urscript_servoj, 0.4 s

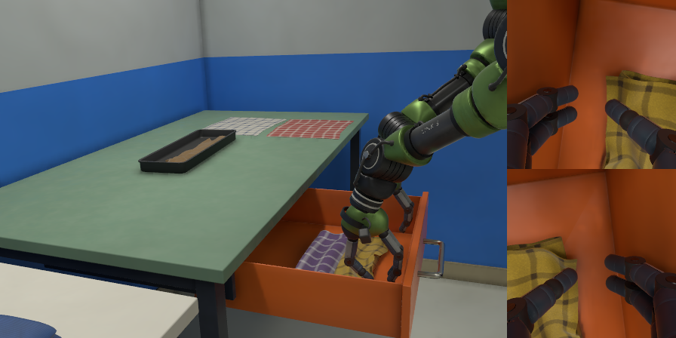R joints -32 -19 77 -24 -41 -127, 240 -133 716, -27 0 -96, -96 9 27, 26, tips 0 -23 146, 12 21 147, -12 21 147. L joints -35 -19 76 -25 -42 -124, 239 119 714, -27 0 -96, 96 9 -27, 26, tips 0 22 145, 12 -21 146, -12 -21 147. Torso joints 789. Base. Camera 125 1017 1204, 37 -89 -28, -93 -37 -5
servoj([-0.5562, -0.3396, 1.3454, -0.4178, -0.7170, -2.2233]) # right
rq_move(201) # right
set_thumb([0.000, -0.023, 0.146]) # right
set_index([0.012, 0.021, 0.147]) # right
set_middle([-0.012, 0.021, 0.147]) # right
servoj([-0.6185, -0.3233, 1.3301, -0.4357, -0.7351, -2.1597]) # left
rq_move(202) # left
set_thumb([0.000, 0.022, 0.145]) # left
set_index([0.012, -0.021, 0.146]) # left
set_middle([-0.012, -0.021, 0.147]) # left
set_torso([0.789])
set_base([0.000, 0.000, 0.0000])

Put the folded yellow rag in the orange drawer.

servoj([-0.6513, -0.4599, 1.5667, -0.5810, -0.7562, -2.0432]) # right
rq_move(200) # right
set_thumb([0.000, -0.022, 0.146]) # right
servoj([-0.7132, -0.4396, 1.5518, -0.5950, -0.7864, -1.9891]) # left
set_index([0.012, -0.022, 0.147]) # left
set_middle([-0.012, -0.021, 0.146]) # left
set_base([0.000, 0.000, -0.0001])
